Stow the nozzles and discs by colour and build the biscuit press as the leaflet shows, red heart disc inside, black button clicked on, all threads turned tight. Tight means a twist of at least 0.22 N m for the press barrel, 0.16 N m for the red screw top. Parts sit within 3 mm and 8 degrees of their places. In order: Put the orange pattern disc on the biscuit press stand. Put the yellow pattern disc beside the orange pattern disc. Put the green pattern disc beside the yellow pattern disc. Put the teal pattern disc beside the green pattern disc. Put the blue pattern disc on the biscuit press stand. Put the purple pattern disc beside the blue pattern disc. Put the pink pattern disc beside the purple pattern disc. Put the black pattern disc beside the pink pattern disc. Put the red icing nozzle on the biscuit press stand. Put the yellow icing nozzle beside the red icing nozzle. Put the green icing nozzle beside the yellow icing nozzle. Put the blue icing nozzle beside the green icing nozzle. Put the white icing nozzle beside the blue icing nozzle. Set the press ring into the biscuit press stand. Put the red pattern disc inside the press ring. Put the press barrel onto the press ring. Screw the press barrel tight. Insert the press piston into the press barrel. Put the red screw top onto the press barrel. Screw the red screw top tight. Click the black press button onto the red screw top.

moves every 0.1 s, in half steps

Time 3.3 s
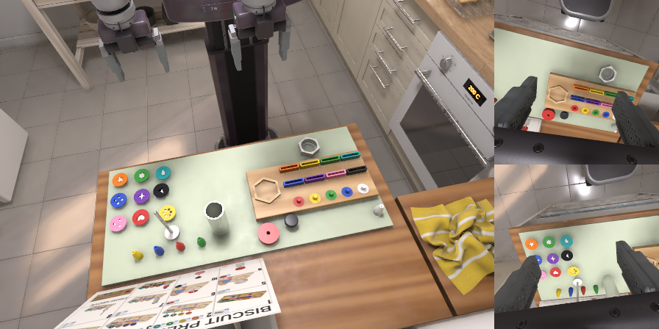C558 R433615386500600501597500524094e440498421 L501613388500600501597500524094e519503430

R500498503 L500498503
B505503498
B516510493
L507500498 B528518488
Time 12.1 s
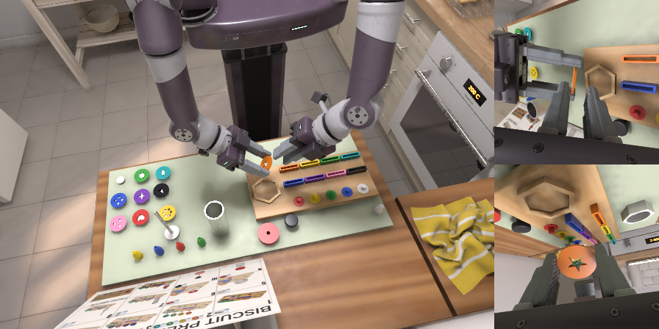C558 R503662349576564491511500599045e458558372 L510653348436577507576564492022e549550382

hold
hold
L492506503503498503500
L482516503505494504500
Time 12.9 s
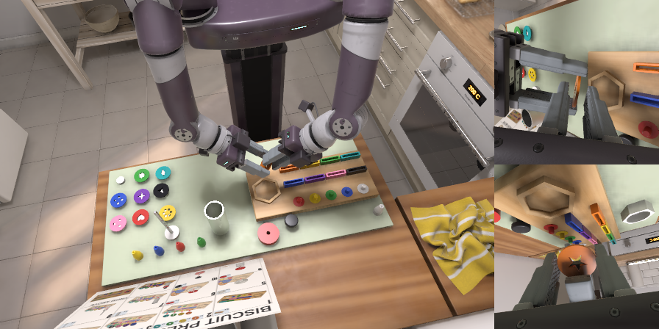C558 R503662349576564491511500599045e458558372 L504659348434575508575566496022e545556380

L490510505
hold
hold
R502498501500500500513
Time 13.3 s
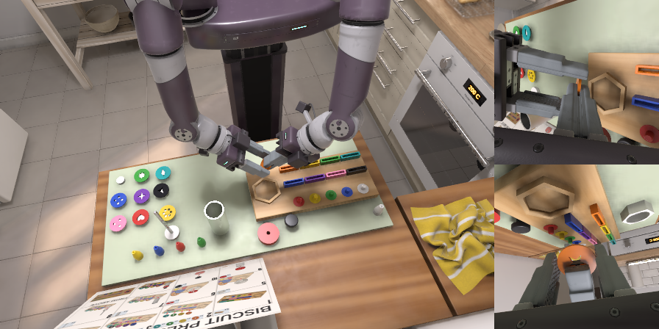C558 R503662349576564492511500599045e458558372 L503661349435575507575566496002e544557380

hold
hold
R500498503
R497496503 L502498501498502499500
R485488503502504507500 L506496502495510496500
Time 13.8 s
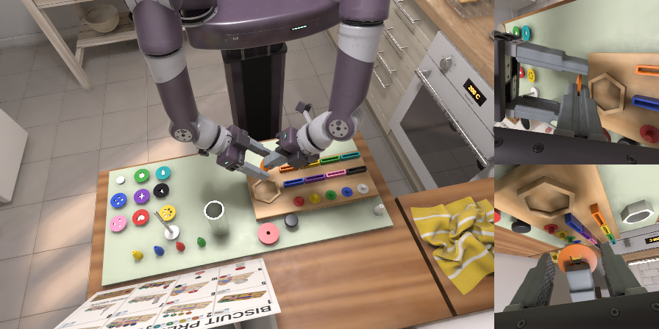C558 R502662349576564492511500599058e458558372 L503661349435576507575565495002e544557380

R466480503504506514500 L512492505490520494500
R432472497506510526500 L521492510480534486500
R397472488511514539500 L528498516474548481500
R373482476513518546500 L530504520471556478500
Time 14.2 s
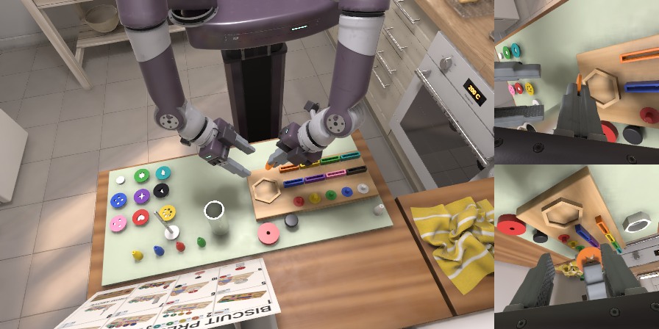C558 R488657348562578490519497598058e453546376 L507660350444582512576556469002e543554381

R363498467514518549500 L529512522470558477500
R361510460514518549500 L527516521468558475500
R361518460515520550500 L527520521468558475500
R362528461514520551500 L527520521470558477500
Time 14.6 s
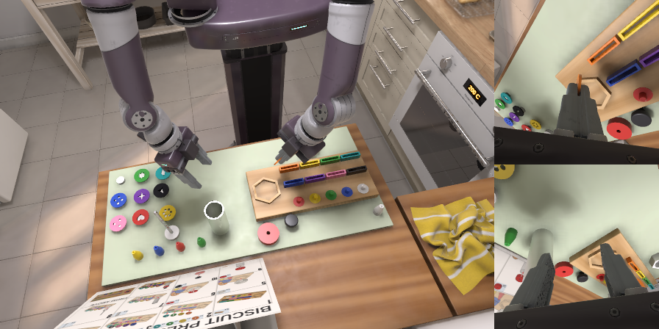C558 R458659340531595494533496594058e446541373 L513664354464593511561532427002e540550383

R368540463512518550500 L527518521469558478500
R393560461510516540500 L526518519469556478500
R423578461507512529500 L523520517471552478500
R457574471503506518500 L518522513480538483500
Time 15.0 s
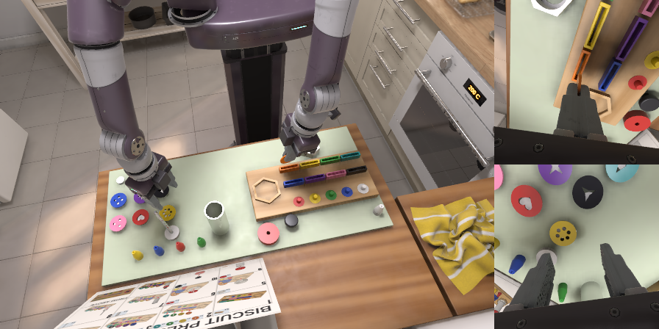C558 R435672331504600500544498590058e441553364 L518668358481598501528506404002e536548387

R484554481 L512522510489520491500
R499526492 L508514507495508496500
R502508501
hold
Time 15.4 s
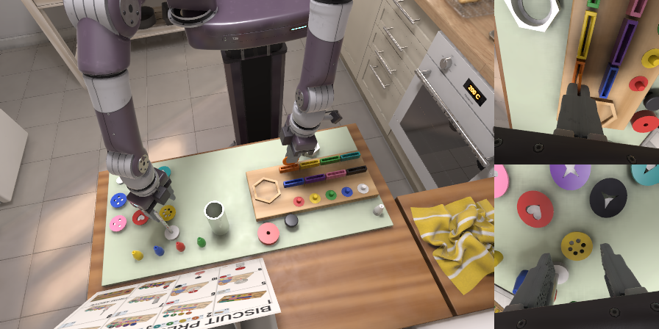C558 R433679329500600501545499589058e441561362 L520671359486599498519501402002e534550387

R500498503
L500500503
R502508501 L500508503
R502520501 L499516502
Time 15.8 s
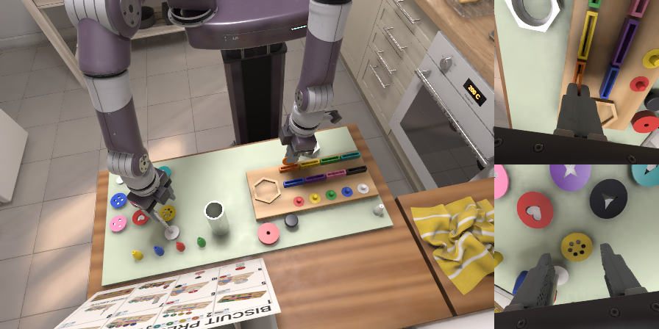C558 R433680329500600500545500589058e441561361 L519672359486599498519501402002e534551387

R500532503 L499522502
R502538504 L502524501
R502532504 L503522503
R502520504 L502518504
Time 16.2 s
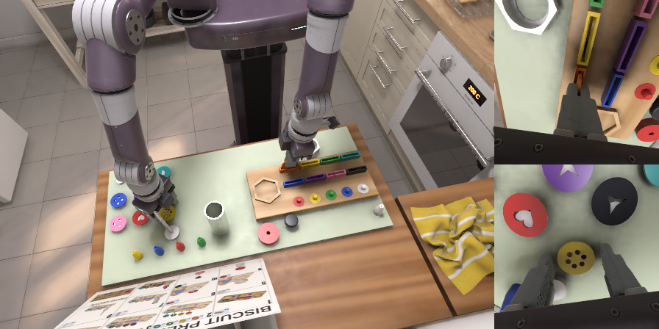C558 R433687329500600501545499589058e441568360 L519677359486599498519501402002e534555385

R502508501 L500510503
R500502503499500502484 L503504503500498500520
R502498501
L502502501
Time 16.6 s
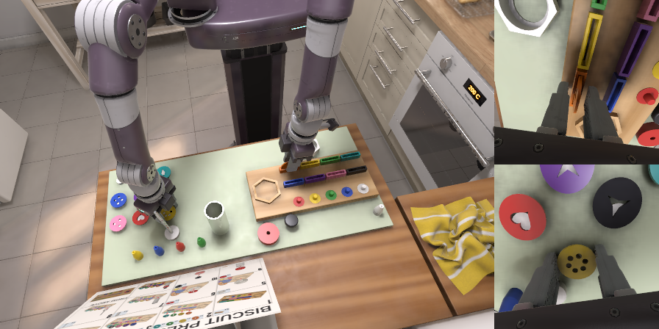C558 R433689329500600500545500589045e441569360 L519679359486599498519501402022e534557385

hold
R502494504498500499500 L500494503
R502480507498498493500 L502476504
R504464511496496489500 L502456504
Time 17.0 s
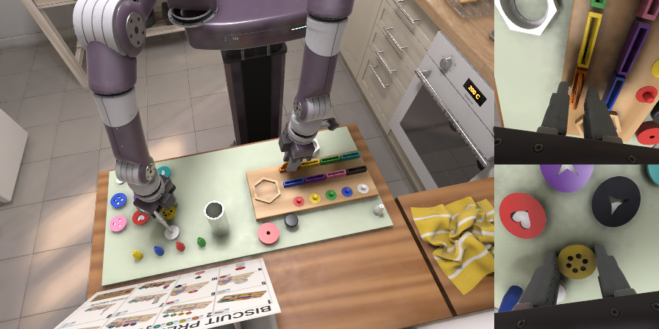C558 R433689329500600500545500589045e440568360 L519678359486599498519501402022e534555385

R511446518494492482500 L502436504
R523434525494490476500 L500426503502498501500
R543426526493488471500 L498434499508486507500
R566426530492486467500 L495450493516472511500
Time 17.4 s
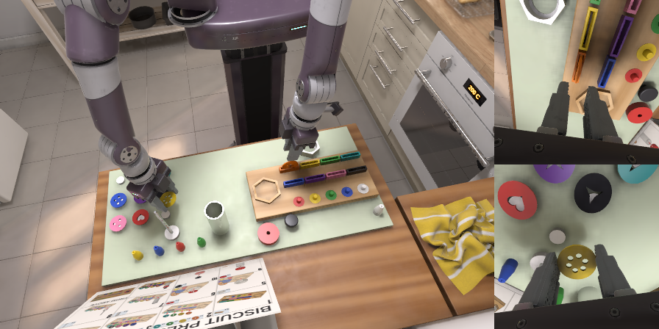C558 R438675333518598495538498592045e437555366 L519663358484599499524503403022e535544389

R595434534491486461500e506452526 L492466488524456518500
R618442538488484456500e515466523 L489476485530444523500
R629450537487482454500e523480517 L487480484532438525500
R632456539488482453500 L487478484532438525500
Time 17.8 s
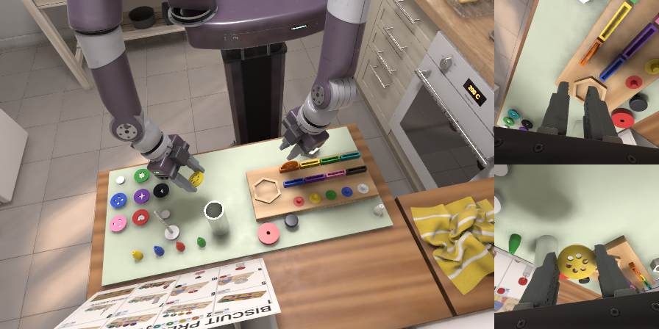C558 R461662340546588490526497596045e441547371 L516657355468594510557527422022e541544386

R634462541488482453500 L486478483533438526500
R635472539488482456500 L484480481533438526500
R630494533490486462500 L484480476532438525500
R618516522492490472500 L485484477530442523500
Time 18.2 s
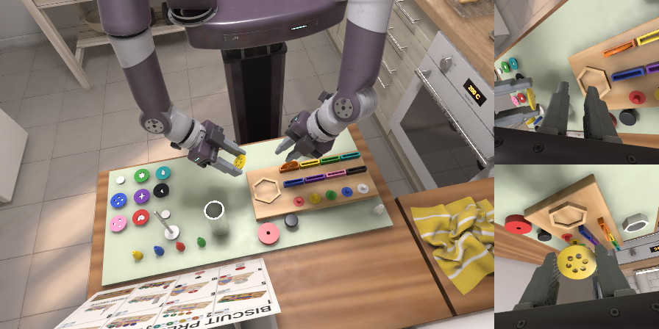C558 R489657348571570491514499599045e450550371 L512653350447584511577554465022e546547383

R587526512495494485500 L487492484523454520500
R554524507498498493500 L490498494514468515500
R525512505 L494500500506484508500
R507502504 L497500503503496503500
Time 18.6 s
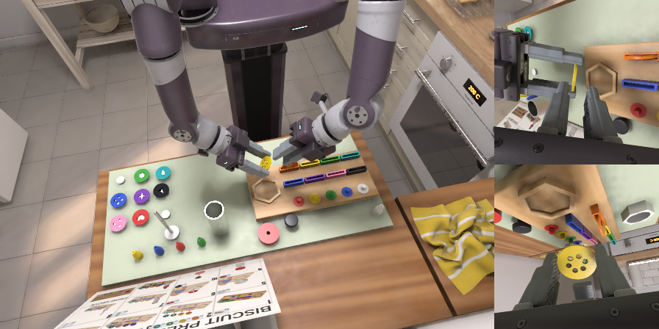C558 R502662349576565491511500599045e458557369 L510652347436577507576564491022e549550382

hold
hold
L490508505500498500500
L481518507502498501500
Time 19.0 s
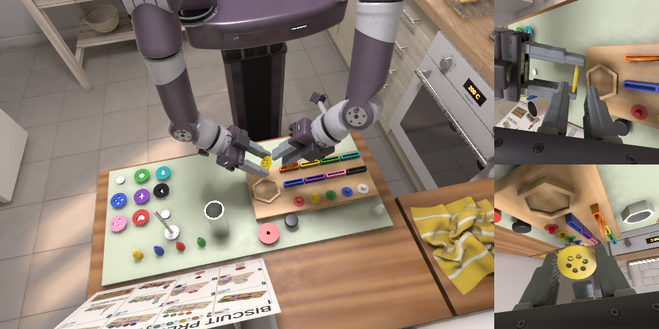C558 R503662349576564491511500599045e458558369 L509653348436577507576564493022e548551382

L474524506502498501500
L472528505
L476528506
L480520504500500500478
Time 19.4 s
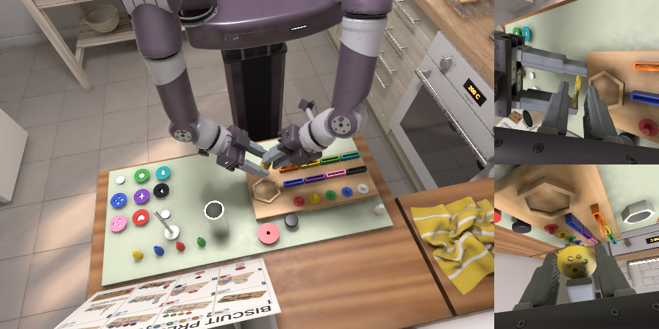C558 R503662349576564491511500599045e458558369 L503659349436576507576565494022e544556380

L489510504
hold
R503498503
R503498503500500500513
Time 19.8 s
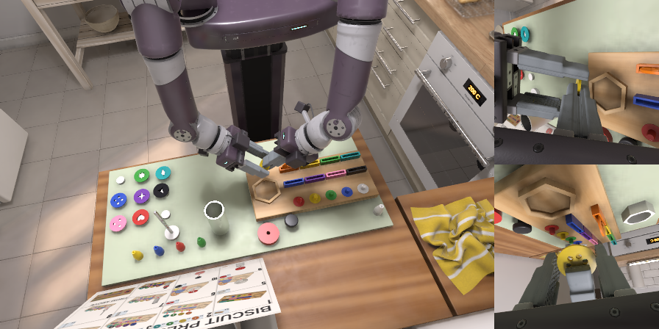C558 R502662349576565491512500599045e458558369 L502661349436576508576565494002e543557380

hold
hold
hold
R497496503 L503498503
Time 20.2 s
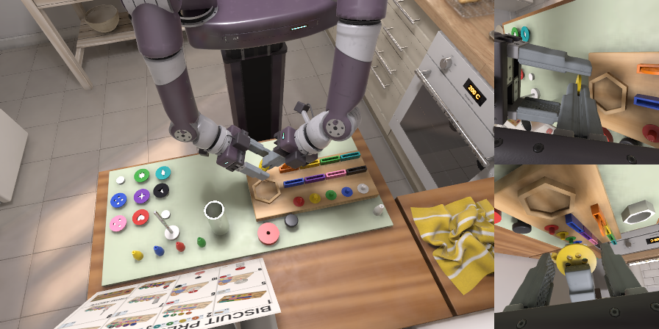C558 R503662349576565491512500599058e458557369 L502661349436576507576565494002e543557380

R483490504499498504500 L509494502494508498500
R464484506501498511500 L517490504488518492500
R427488511500496521500 L534490513480534486500
R392496515501494530500 L547496522476548482500
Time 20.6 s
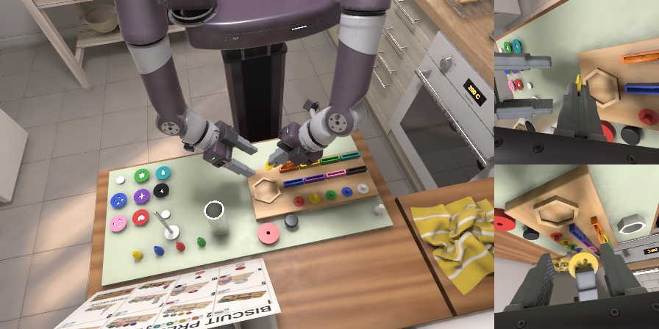C558 R491660350568573493509501600058e454552371 L507659350443581510577558473002e544554381

R372506517501494535500 L552504526473554479500
R365514516502494538500 L555512528470558477500
R362520516502494538500 L556514527468558475500
R362522516502492538500 L556516524468558475500
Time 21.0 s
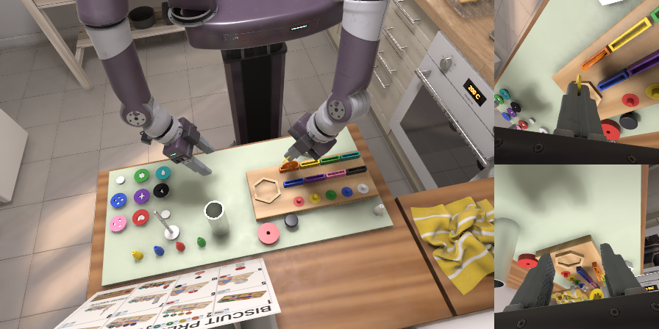C558 R461664353548588496504502600058e441546375 L519662355461591511564535431002e545550384

R362524516502492538500 L554518526470558477500
R362528516502494541500e476500503 L554520526471558475500e496484505
R365532516502494541500 L551522523470556477500
R366534515500494540500 L548522520471552478500
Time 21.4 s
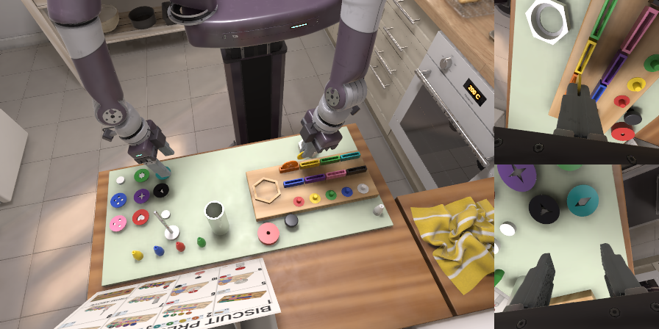C558 R432670357522597499498501600058e430547377 L530667360479598502531509405002e545546386

R368536516502494538500 L535524517480536483500
R379534515501494535500 L521522510489520491500
R417534511501496527500 L509516505495508496500
R458532506500498516500
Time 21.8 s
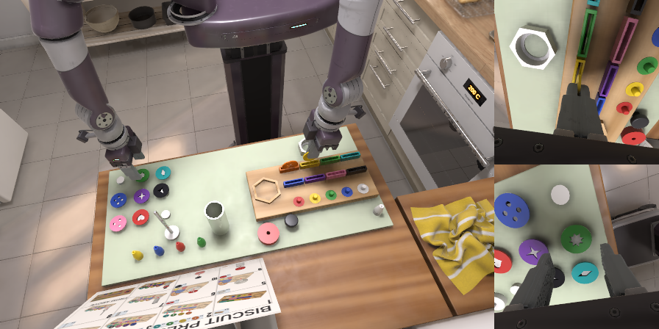C558 R410678359502600500495500600058e421553376 L534671361485599497519500402002e545548387

R483518504
hold
hold
L502498504
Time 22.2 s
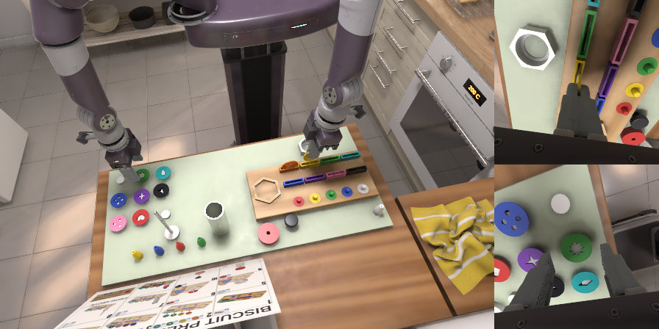C558 R409679359500600500494500600058e420555376 L534671361485599497519500402002e545548387

R502500501
R503510503 L500508503
R503520503 L500518503
R506530502 L502524501
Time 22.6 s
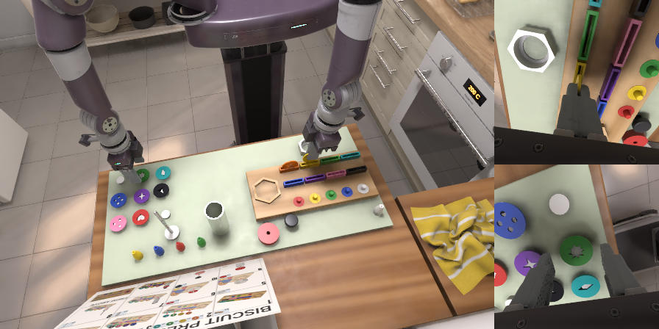C558 R409683359500600500494500600058e419557375 L534674362485599498519500402002e545550386

R506538502499500502500 L502526501
R503532503 L502522501
R502520501 L502518504
R500508503 L502512504
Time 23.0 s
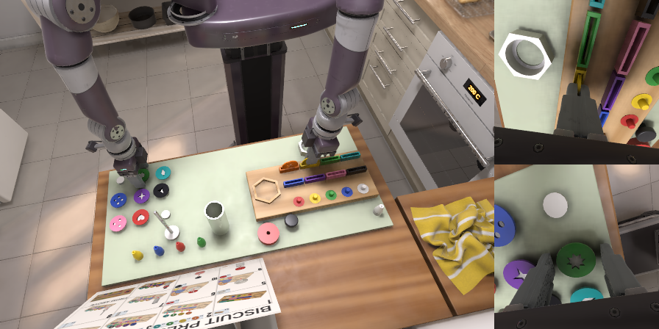C558 R410689359500600500494500600058e419564374 L534678361485599498519500402002e544555385

R500500503500500500484 L500506503502498501520
hold
L502500501500500500500
hold
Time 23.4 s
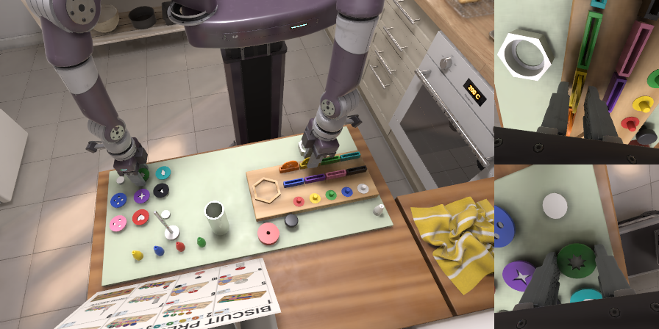C558 R410689359500600500494500600045e419564374 L534679361485599498519501402022e545556385

R503494503 L503494503
R509480502500500497500 L502480504
R523464501499502489500 L500462503
R564456497500504479500 L494448498502496501500
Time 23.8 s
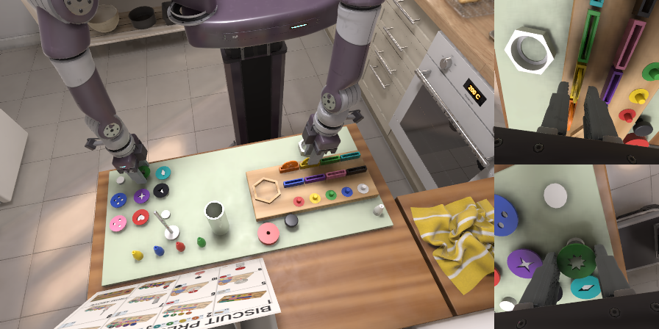C558 R412686359503600500495500600045e419560374 L534675361485599498519501402022e545552386

R603456491499504470500 L490442494505490504500
R627454487499506465500 L482450493515472510500
R635454487498506462500 L475460489524456518500
R638456487498506462500 L470466485529446522500
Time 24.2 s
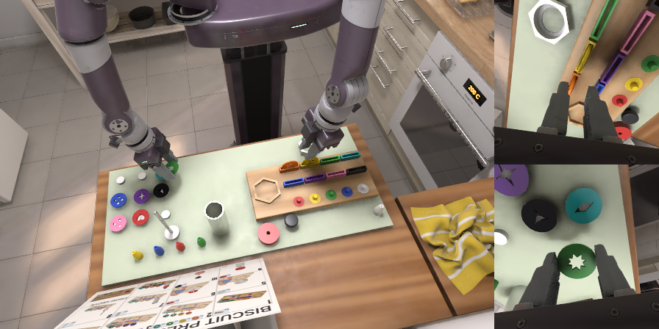C558 R440675356529596498500502600045e430554375 L529663359476597505542515411022e545545386

R639460488498506462500 L466468481530444523500
R638462489498506462500 L462470480530444523500
R641464489500506460500 L460470479530442523500
R641468489498506459500e550510490 L460472479532442525500
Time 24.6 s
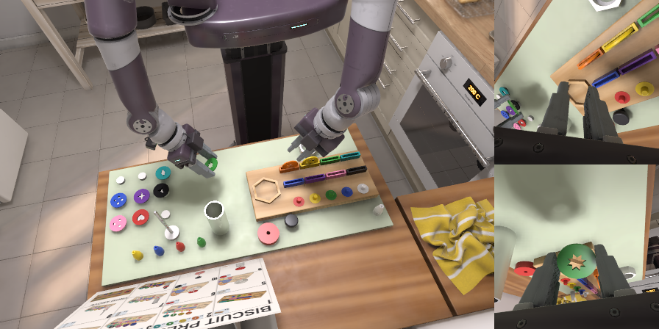C558 R470668352553585496506501600045e442552375 L520657354457590512570541442022e547546384

R639472488497506461500e553518485 L460474476530442526500
R637474488498506462500 L461474475527444523500
R627476490499506465500 L464478477527448521500
R595484494499504473500 L472486484521460518500
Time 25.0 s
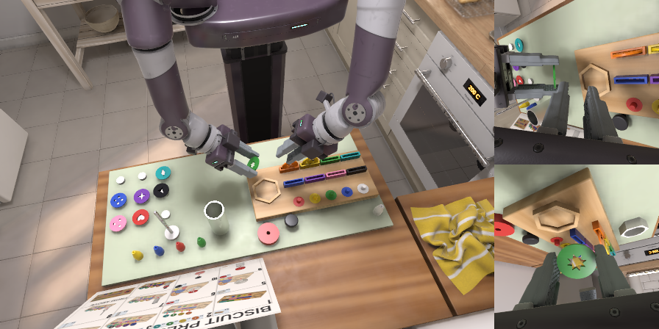C558 R495664349570571493510500600045e455556373 L513653349442581510578559479022e548548382

R559492498499502483500 L480496493512472513500
R528496501498502490500 L489500498505486507500
R509498502
hold
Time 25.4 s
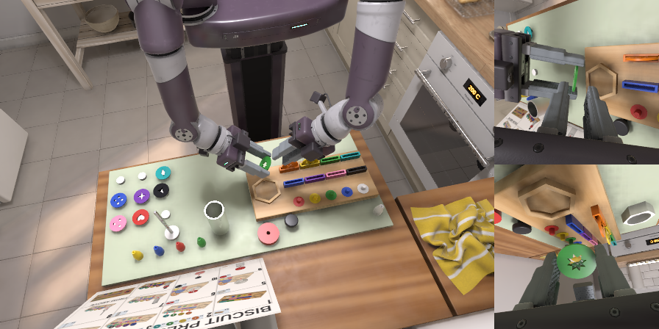C558 R503663349576565491511500599045e458558373 L510652348436577507576564492022e548550382

hold
L492510503503498500500
L480520504503496500500
L472526505503496500500
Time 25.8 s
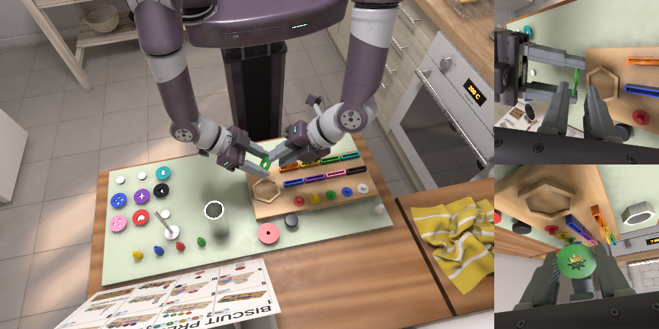C558 R503663349576565491511500599045e458559372 L508655348436577507576564494022e547552381

L471530507
L474528506500498500500
L480522504500498500478
L490510502
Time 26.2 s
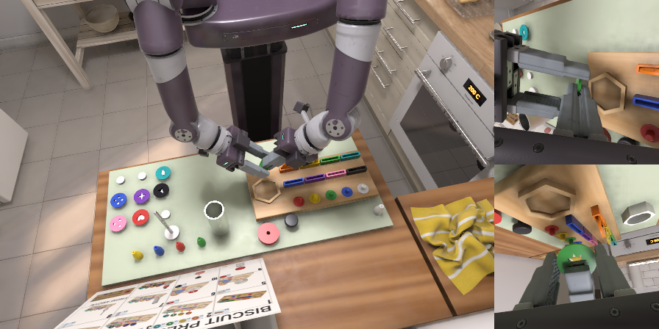C558 R502663349576565491511500599045e458559372 L502661349436577507577564496003e543557380

L497502503
hold
R503496503500500500513
hold
hold
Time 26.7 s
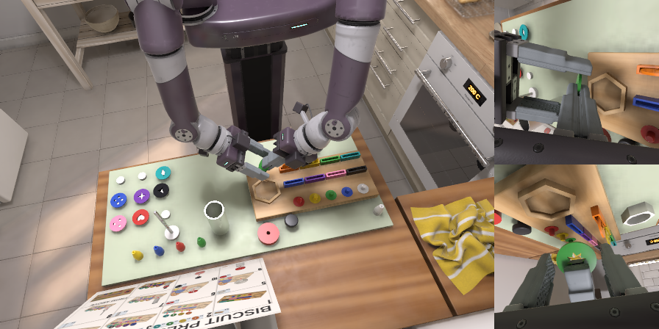C558 R502663349575565491511500599058e458558372 L502661349436577507577564496002e543557380

hold
R499496502 L503496503497502500500
R486490504502504504500 L510490503494510498500
R466486505507510511500 L523482504491518492500
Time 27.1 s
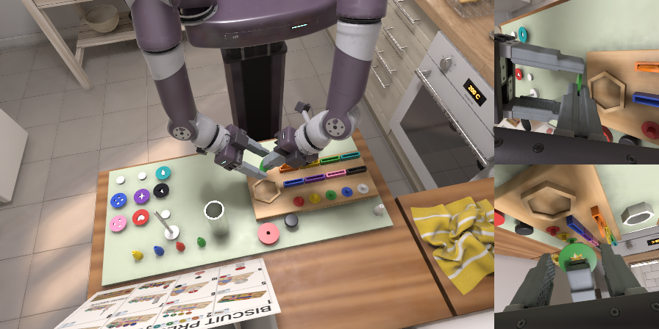C558 R500662349574567491514499599058e458557373 L503660349438578508577563490002e543556380

R431490510511520520500 L545476509482534487500
R398498515515528531500 L564476518476548482500
R375508520518532537500 L577490527473554479500
R366518522521534539500 L585506533470558477500
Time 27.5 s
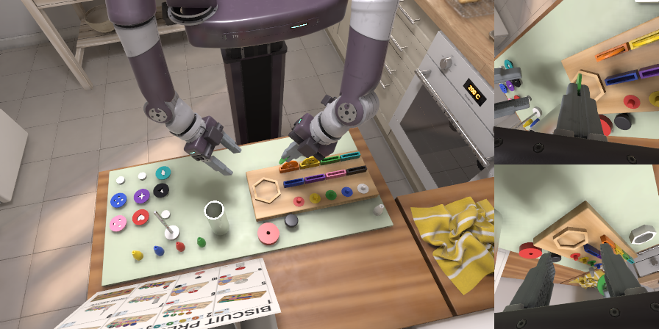C558 R477662352555583486535493593058e450548377 L517657353451586512574548453002e547549382

R363526522522536542500 L586516534468560475500
R363530522522536542500 L584522535470560474500
R364536523522536542500 L584528535471560475500
R364540523522536545500 L582530533470560477500
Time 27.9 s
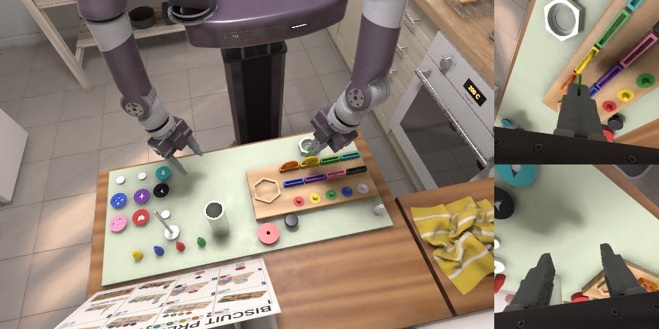C558 R448670357525596490561493579058e440546378 L535663359471595508549522416002e551545386

R373540523522534542500 L577530530470558477500
R387538521518530537500 L570530526473552477500
R420538516512520526500 L551530520480536483500
R460534510505510515500 L528528513489520491500
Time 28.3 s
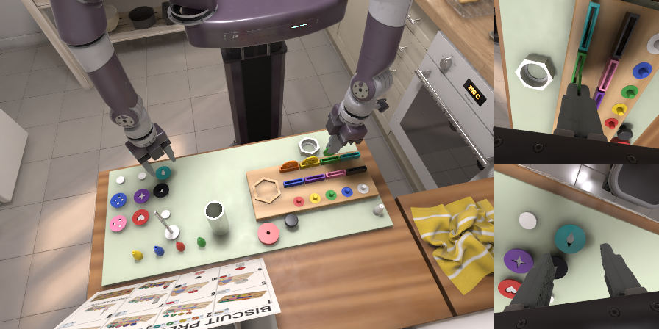C558 R427678361503600499575498566058e430550370 L547669364484599498521502402002e555546389

R485520505502504510500 L513516509495508496500
L506504505
hold
L502500504
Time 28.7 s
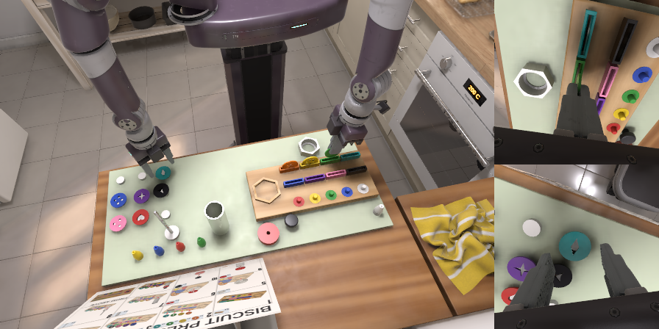C558 R426680361500600500576500566058e430553369 L548671364485599497519500402002e555548389

R500500503
R499508502 L500508503
R499518502 L499518502
R500530503 L499524502500498500500
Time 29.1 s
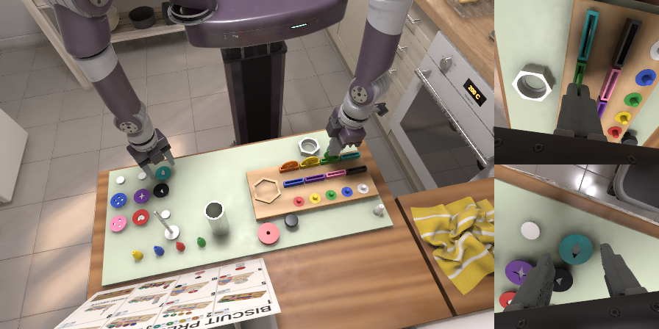C558 R426682361500600500576500566058e430555369 L548673364485599498519501402002e555550388

R499536502 L502526501e500524484
R500530503 L503524503500500500500
R500520503 L503518503
L500510503
